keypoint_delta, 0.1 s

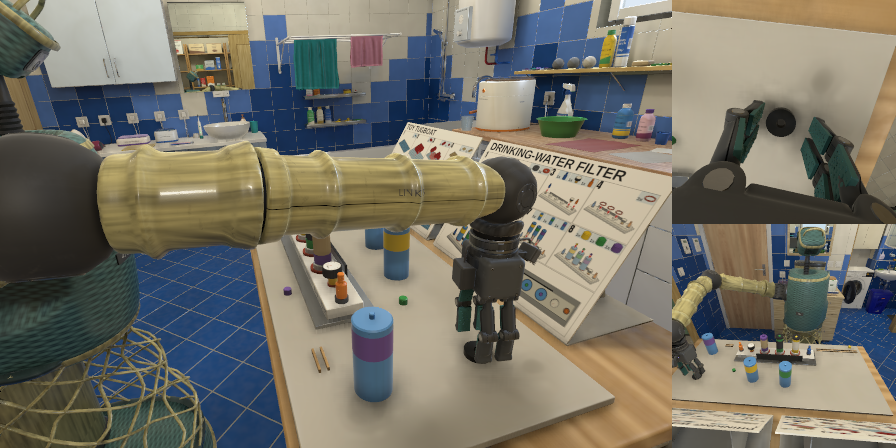R 205 379 462, 0 100 0, 9 0 -100, 60. Base. Camera 431, -2 37 93, 100 5 0

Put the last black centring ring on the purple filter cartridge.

R498508502
